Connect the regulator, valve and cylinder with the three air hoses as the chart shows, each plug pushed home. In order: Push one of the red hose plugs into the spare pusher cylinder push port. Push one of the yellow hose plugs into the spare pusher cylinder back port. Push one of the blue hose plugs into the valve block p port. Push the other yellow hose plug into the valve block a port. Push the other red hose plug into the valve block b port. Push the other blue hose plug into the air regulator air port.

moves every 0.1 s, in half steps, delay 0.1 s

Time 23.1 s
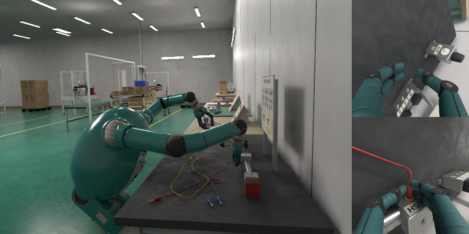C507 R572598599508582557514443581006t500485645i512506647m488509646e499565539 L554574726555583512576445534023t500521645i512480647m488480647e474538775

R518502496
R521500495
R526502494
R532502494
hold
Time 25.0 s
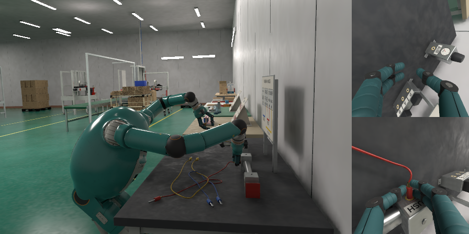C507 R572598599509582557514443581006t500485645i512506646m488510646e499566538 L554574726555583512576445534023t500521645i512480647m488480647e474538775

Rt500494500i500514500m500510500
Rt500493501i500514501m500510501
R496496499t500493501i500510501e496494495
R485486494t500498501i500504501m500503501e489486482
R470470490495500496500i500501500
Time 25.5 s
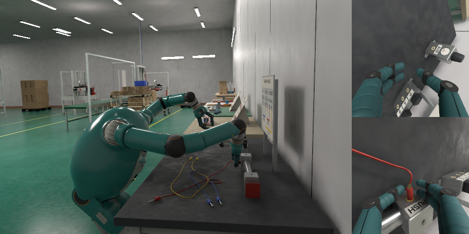C507 R570597598508582556514443581026t500478645i512521647m488521647e497564536 L554575726555583512576445534023t500521645i512480647m488480647e474538775

R455458497484498481500i500499500
R446452506470496466500
R446458513463496458500
R450464521460494456500
R454470529457490457500
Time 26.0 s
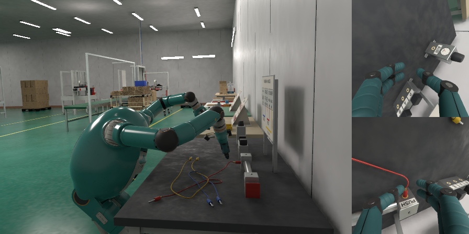C507 R557586600534588534497465594024t500479646i512520647m488521647e489554526 L554574726555583512576445534023t500521645i512480647m488480647e474538775

R455472539456488458500
R450472552460480463500
R442472566462468470500
R439476580469454482500
R441482591476446492500
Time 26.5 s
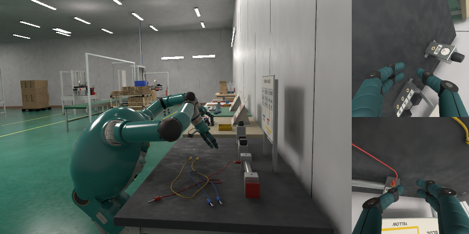C507 R543579615556581515467505594024t500479646i512520647m488521647e495546534 L554574726555583512576445534023t500521645i512480647m488480647e474538775

R443492599480442497500
R447504600481442499500e539482565
R453512592477446511500
R462518583472452524500
R467526575470458535500
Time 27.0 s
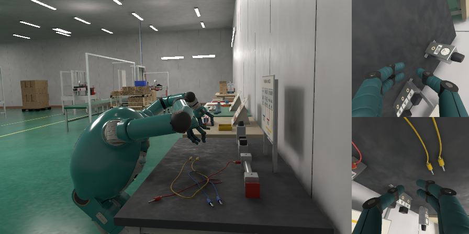C507 R529580641540589521424519563024t500479646i512520647m488521647e506541554 L554574726555583512576445534023t500521645i512480647m488480647e474538775

R471532568469462539500
R471542563469464542500
R472550559472466539500
R476554547480470527500
R480546530489478515500
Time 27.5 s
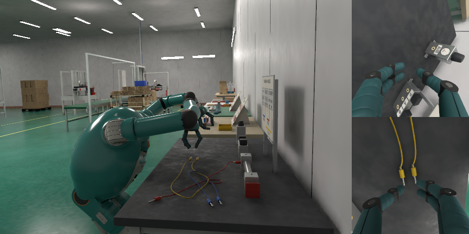C507 R520593657502600502405502531024t500479646i512520647m488521647e513545582 L554574726555583512576445534023t500521645i512480647m488480647e474538775

R489526515
R496508505500498500500
hold
R500500500
hold
hold
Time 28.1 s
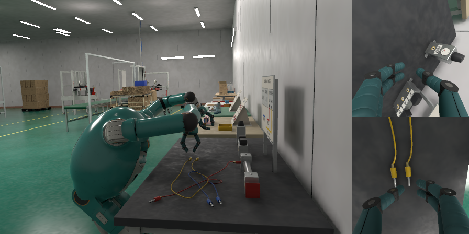C507 R519596659500600500404500526024t500479646i512520647m488521647e513547584 L554574726555583512576445534023t500521645i512480647m488480647e474538775

hold
R502500501
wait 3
R497506480500498500500t500503499i500498499m500497499
R494514464t500509497i500493498m500492498
R495524459500498500500t500503499i500498499m500497499
R496534465499496502500t500509497i500493498m500493498
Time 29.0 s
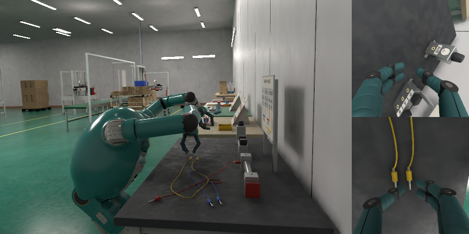C507 R519598655500600500403500525020t500481645i512518646m488518646e513548580 L554574726555583512576445534023t500521645i512480647m488480647e474538775

R496538478t500499502i500500501m500500501
R499536492t500502500i500498500m500497500
R498526499t500498502i500500501m500500501
R500514500t500503501i500497501m500496501
Rt500498501m500501501
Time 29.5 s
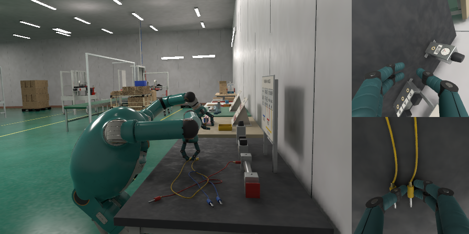C507 R518607650500600500403500524012t500486645i512515646m488514646e513554575 L554574726555583512576445534023t500521645i512480647m488480647e474538775

R500504500500500500500i500496501m500501500
Ri500495500
R500506500i500495500
Ri500494500
Rt500501500i500499500m500499500
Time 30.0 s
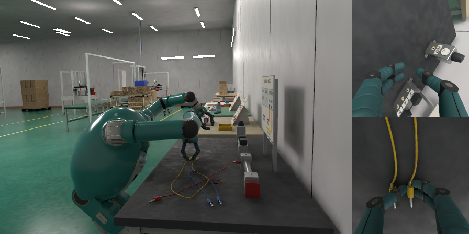C507 R518607650500600500403500524010t500485645i512510647m488515647e513554575 L554574726555583512576445534023t500521645i512480647m488480647e474538775

Rt500509497i500493497m500493498
Rt500516493i500488494m500486495
Rt500520490i500484492m500484493
R500502500
R500494500e500490500
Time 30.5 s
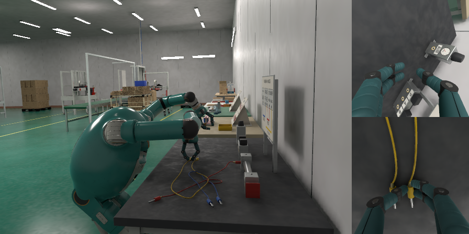C507 R518607650500600500403500524006t500487644i512508646m488513646e513554575 L554574726555583512576445534023t500521645i512480647m488480647e474538775

R500480500e499478502
R500464497e498478499
R502456494e498478496
R501474496e498482499
R501490498e498490499
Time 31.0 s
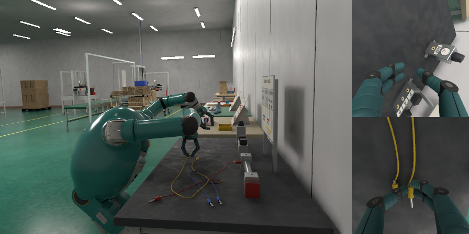C507 R518600649500600500403500524006t500488644i512508646m488512646e512550575 L554574726555583512576445534023t500521645i512480647m488480647e474538775

hold
R500500500
hold
R501498496
R504488471502508494500
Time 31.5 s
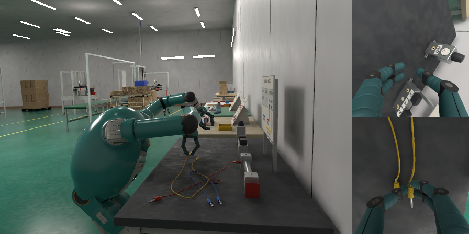C507 R518599649500600500403500524005t500488644i512508646m488512646e512548574 L554574726555583512576445534023t500521645i512480647m488480647e474538775

R505478442507518488500
R506474413514526478500
R505476392518534469500
R503480384518540469500
R502484382514544473500
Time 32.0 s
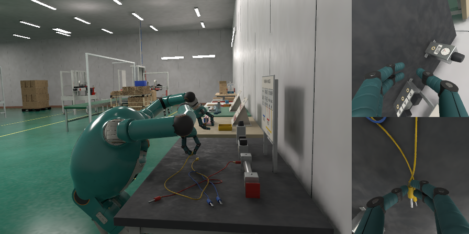C507 R520592624524597510415516550005t500488644i512508646m488512646e502546544 L554574726555583512576445534023t500521645i512480647m488480647e473538775

R503488381508548486500
R507492379504550498500e416484409
R508494380504550505500
R508496380504554505500
R509498383504554501500
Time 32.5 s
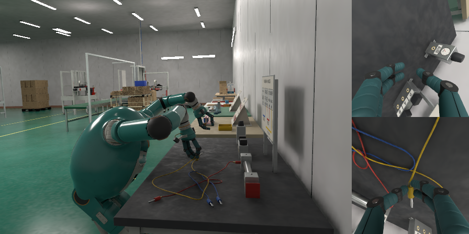C507 R522590594531595504444515582005t500488644i512508646m488512646e483543523 L554574726555583512576445534023t500521645i512480647m488480647e473538775

R513500381504552495500
R514502379500552490500
R516504383494550488500
R521506387481550496500
R527510391470550508500
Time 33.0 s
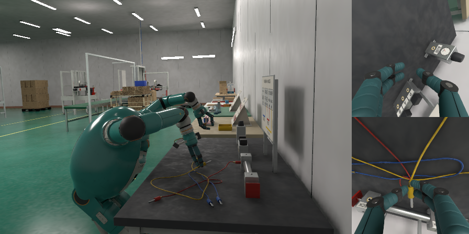C507 R526591561536592487491517598005t500488644i512508646m488512646e460541510 L554574726555583512576445534023t500521645i512480647m488480647e473538775

R536514400463546520500e558510522
R542516405460542531500
R554522413464534536500e589518545
R562528422471524536500e584504551
R560526445481514526500e569494551
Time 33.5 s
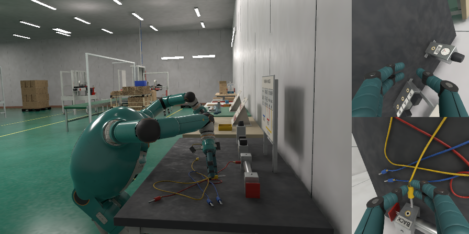C507 R536595533501587450519549585005t500488644i512508646m488512646e474545516 L554574726555583512576445534023t500521645i512480647m488480647e474538775

R551520470489504515500e551498539
R531512488e529508521
Re508504506
hold
hold
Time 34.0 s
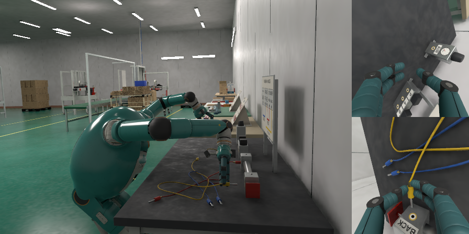C507 R545598526491582444517556581005t500488644i512508646m488512646e485545524 L554574726555583512576445534023t500521645i512480647m488480647e474538775

R502502501498500499500
R502500501
R513498499
R527496497502498501500
R528498496
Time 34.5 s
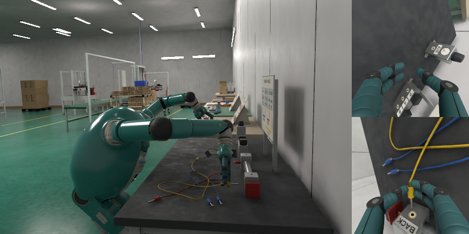C507 R548598526491582444517557581005t500488644i512508646m488512646e487545525 L554574726555583512576445534023t500521645i512480647m488480647e474538775

R522498496
R520498497
R522500496
R525502496
R526504494
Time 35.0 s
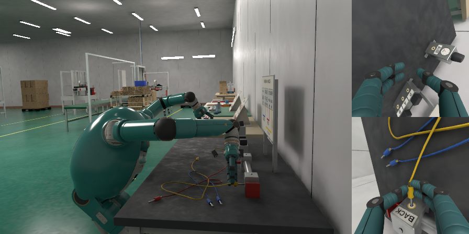C507 R554598525491582444517557581005t500488644i512508646m488512646e491546529 L554574726555583512576445534023t500521645i512480647m488480647e474538775

R526502494
R531502495
R532502496
R535502493
R532504494
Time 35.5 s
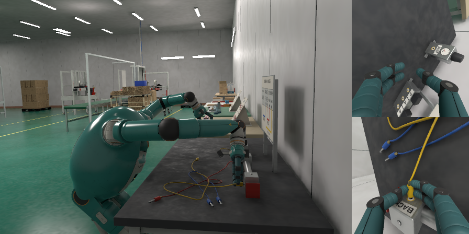C507 R560598524490582444517557581005t500488644i512508646m488512645e495548534 L554574726555583512576445534023t500521645i512480647m488480647e474538775

R524502495
R524502495
R520502497
R503502500
R487502501
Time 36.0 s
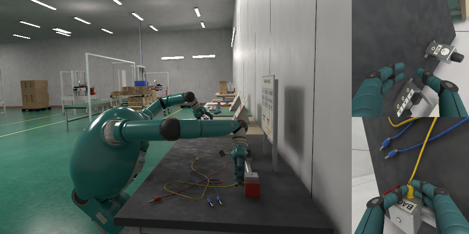C507 R560598524491582444516557581005t500488644i512508646m488512645e495548533 L554574726555583512576445534023t500521645i512480647m488480647e474538775

R486502502
hold
hold
Rt500517492i500485493
R494502501t500512495i500491496m500491497
Rt500500499i500503499m500501499
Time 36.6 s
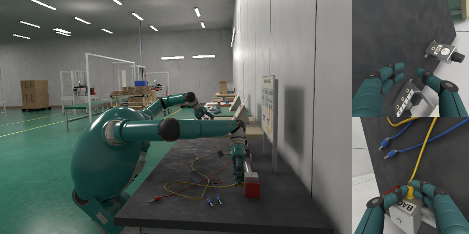C507 R559598524492582444517557581005t500488644i512508646m488512645e493547532 L555575726555583512576445534023t500521645i512480647m488480647e474538775

Rt500492501i500511500m500508501
Rt500491502i500512501m500509501
R494500501t500491502i500511501m500508501
R489486509t500496501i500505501m500504501e494484495
R477468518501502496500t500499500i500501500m500501500
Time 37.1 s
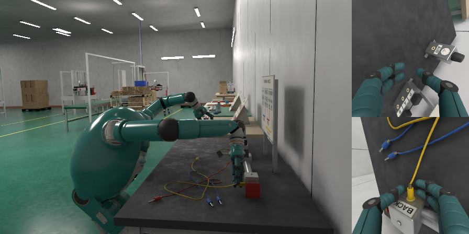C507 R558598525491582444517557581024t500479646i512520646m488520646e493547531 L554574726555583512576445534023t500521645i512480647m488480647e474538775

R460452521507508480500
R447446518514514463500m500499500
R439446510517516456500
R436454506521518454500
R437460501524520453500
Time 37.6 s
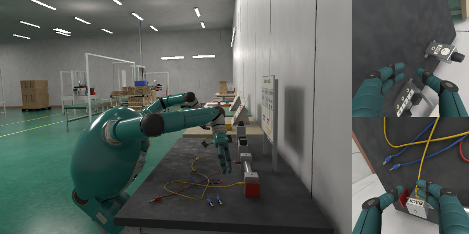C507 R543584529514588455542536583025t500478645i512520647m488520647e472539516 L554574726555583512576445534023t500521645i512480647m488480647e474538775

R434464499526518454500
R430468498528518458500
R427472499527518460500
R437482501522512469500
R452492502516508482500
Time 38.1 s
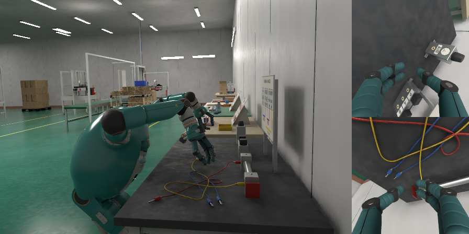C507 R525576530543586471561496579024t500478645i512520646m488520647e438534507 L554574726555583512576445534023t500521645i512480647m488480647e474538775

R476498502509504491500
hold
R500500500
hold
hold
hold
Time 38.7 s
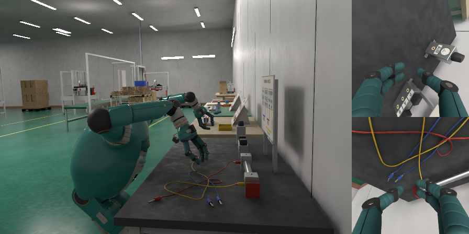C507 R522576530545585474562491578024t500478645i512520646m488520647e432533507 L554574726555583512576445534023t500521645i512480647m488480647e474538775

B500499500
B500496499
B500493498
B501489496
B502485495
B502482494
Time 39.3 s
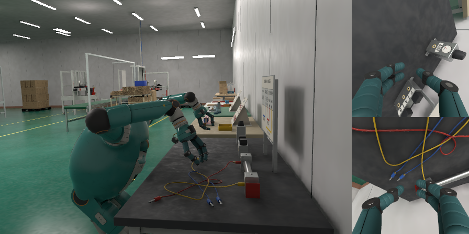C507 R521576527545585474563491578024t500478645i512520646m488520647e431533504 L554574723555583511577445533023t500521645i512480647m488480647e474538772

B501479494
B501476493
B502473491
B503470490
B503468490
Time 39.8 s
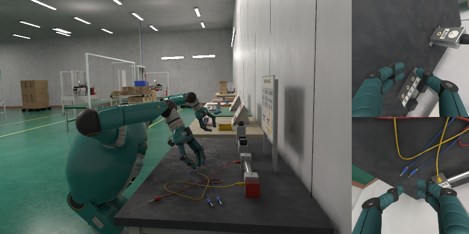C507 R516576510544585472565491576024t500478645i512520646m488520647e425533488 L556574704555583510578445531023t500521645i512480647m488480647e477538754

B502466490
B502465489
B503463488
B503462488
B503462488
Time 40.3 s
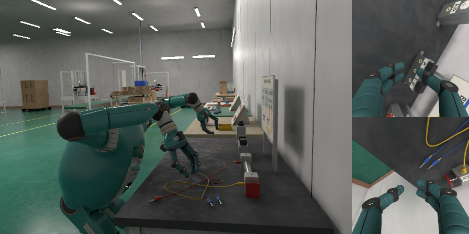C507 R509576486543585470568491573024t500478645i512520646m488520647e416533468 L556574679555583507579445527023t500521645i512480647m488480647e480538732

B503462488
B503463488
B502463488
B502464488
B503465489
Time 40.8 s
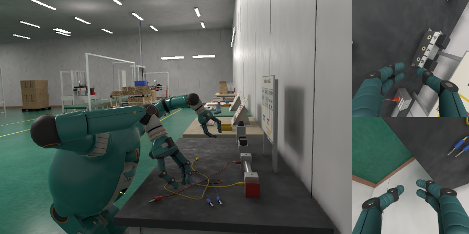C507 R499576461542585469571491570024t500478645i512520646m488520647e406533447 L556575652556583505580445524023t500521645i512480647m488480647e482538708

B503467490
B502469490
B502472491
B502474492
B502477493
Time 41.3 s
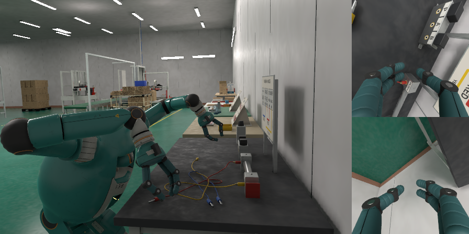C507 R491576442541585467574491567024t500478645i512520646m488520647e399533434 L554574631556583503581445521023t500521645i512480647m488480647e482538692

B502480493
B501483495
B501487496
B501490497
B500494498
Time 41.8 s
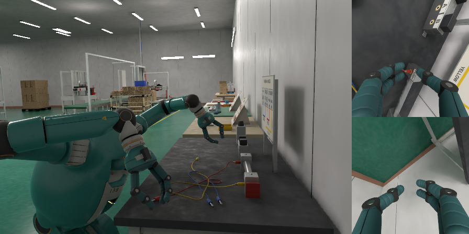C507 R485576430540585466575491565024t500478645i512520646m488520647e393533423 L553574617556583502581445519023t500521645i512480647m488480647e483538679

hold
hold
hold
hold
hold
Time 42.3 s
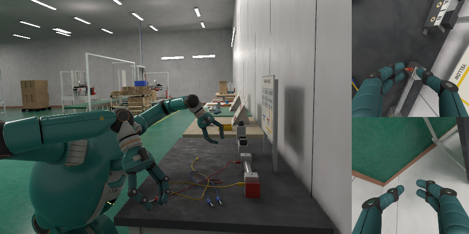C507 R485576429540585466575491565024t500478645i512520646m488520647e392533423 L553574616556583501581445519023t500521645i512480647m488480647e482538679

hold
hold
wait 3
Le506514502
hold
Le507514500
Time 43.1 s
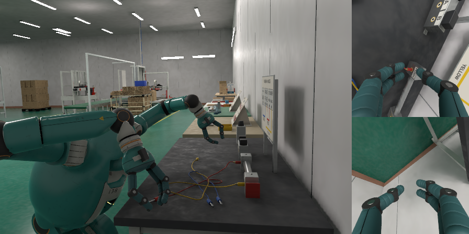C507 R485576429540585466575491565024t500478645i512520646m488520647e392533422 L553574616556583501581445519023t500521645i512480647m488480647e483540679

hold
Le507514500
Le512526501
Le512528501
Le516534499
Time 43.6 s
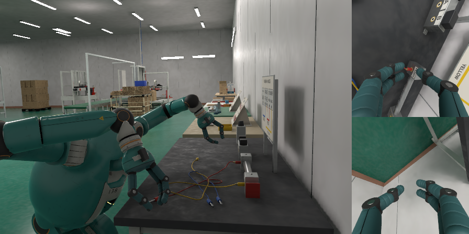C507 R485576429540585466575491565024t500478645i512520646m488520647e392533422 L553574616556583501581445519023t500521645i512480647m488480647e486545679

Le520542497
L502500501e522548494
L503502500e521544491
L515500476500500497500e535526479
L530500452e549504464
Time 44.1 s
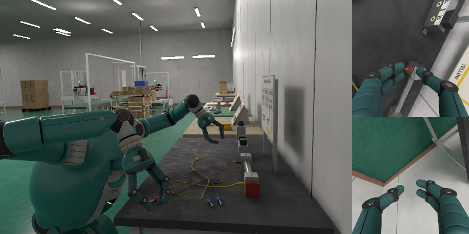C507 R485576429539585466575491565024t500478645i512520646m488520647e392533422 L553575615556583501581445519023t500521645i512480647m488480647e493556675

L546500427495500489500e558502451
L556504407489502482500e565532441
L554504396479506475500
L547506391473510473500
L531504386471510482500
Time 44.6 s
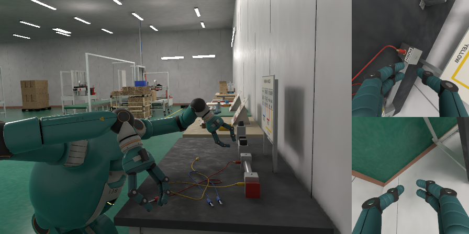C507 R485576429540585466575491565024t500478645i512520646m488520647e392533422 L567575591568573491573435523024t500521645i512480647m488480647e508565660

L512506385475510494500
L492510383479508502500
L475512385481508509500
L462512389487508518500e536526407
L453514394494508528500e533516398
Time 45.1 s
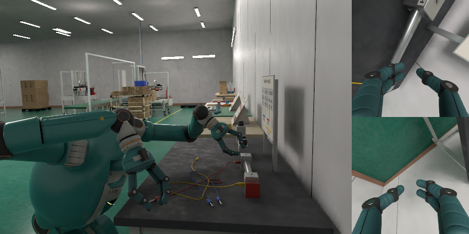C507 R485576429540585466575491565024t500478645i512520646m488520647e392533422 L566578559566569472575441530024t500521645i512480647m488480647e520574637

L446516394500508537500e530496391
L443518394508506543500e528460394
L440520392516504546500e523428398
L439520396519504546500e512426395
L438524398523502544500e500436381
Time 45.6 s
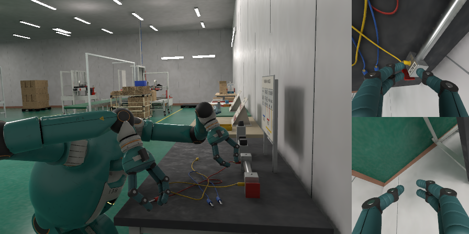C507 R485576429540585466575491565024t500478645i512520646m488520647e392533422 L550583529535590475593471524024t500521645i512480647m488480647e527562608

L437528400525502540500e487446372
L437532400526502536500e472460368
L439538404524502528500e459470369
L449540421519500519500e458484398
L466534445510498510500
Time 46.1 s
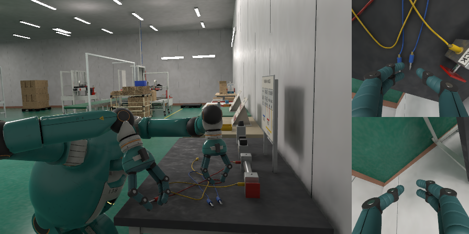C507 R485576429539585466575491565024t500478645i512520646m488520647e392533422 L533592502503600497598498520024t500521645i512480647m488480647e518552573

L483520473502500504500
L494508491
hold
hold
L500508517500498500500t500498500i500503500m500503500
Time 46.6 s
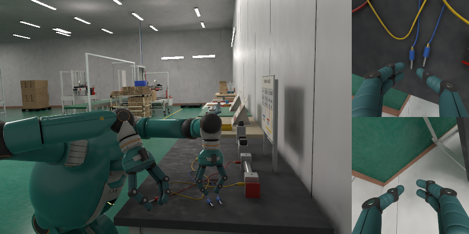C507 R485576429540585466575491565024t500478645i512520646m488520647e392533422 L530596497500600500598500520024t500521645i512480647m488480647e516553569

L498520533500496500500t500497499i500502499m500502499
L500532537t500490497i500508498m500508498
L499538532500498500500t500498499i500502499m500502499
L499540519t500492497i500507498m500507498
L500538507500498500500t500501502i500501501m500501501
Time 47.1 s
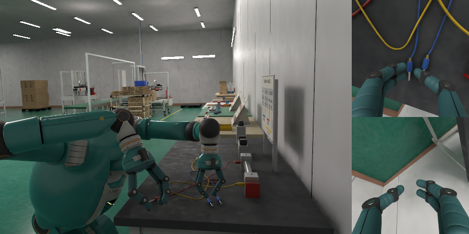C507 R485576429540585466575491565024t500478645i512520646m488520647e392533422 L529602504500600500598500522012t500515644i512485645m488485645e520558577

L499526502t500499502i500502501m500502501
L500512500t500500503i500501502m500498502
L500506500t500503501i500503501m500498501
Li500504500m500498500
Li500505500
